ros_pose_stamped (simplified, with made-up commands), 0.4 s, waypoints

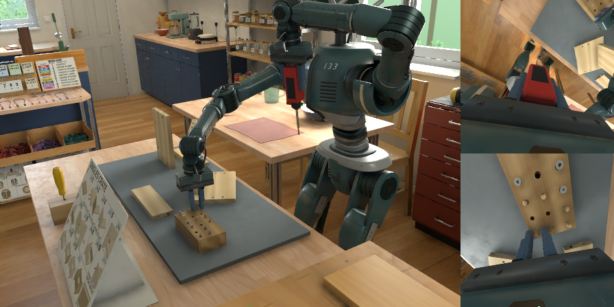R 574 -41 78, 0 0 -100, 100 -8 0, 18. L 309 120 463, -15 -4 -99, 40 -92 -2, 42. Base. Camera 1038 1094 737, -43 -82 -37, -88 48 -5
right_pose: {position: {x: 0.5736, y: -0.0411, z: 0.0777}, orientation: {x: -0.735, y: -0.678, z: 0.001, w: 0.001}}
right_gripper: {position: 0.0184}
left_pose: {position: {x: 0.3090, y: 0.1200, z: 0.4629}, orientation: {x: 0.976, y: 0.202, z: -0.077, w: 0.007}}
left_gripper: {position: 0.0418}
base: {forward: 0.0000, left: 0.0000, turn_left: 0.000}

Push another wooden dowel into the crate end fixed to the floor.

right_pose: {position: {x: 0.5735, y: -0.0410, z: 0.0779}, orientation: {x: -0.735, y: -0.678, z: 0.000, w: 0.001}}
right_gripper: {position: 0.0000}
left_pose: {position: {x: 0.3090, y: 0.1199, z: 0.4639}, orientation: {x: 0.976, y: 0.202, z: -0.078, w: 0.007}}
left_gripper: {position: 0.0319}
base: {forward: 0.0000, left: -0.0001, turn_left: 0.000}
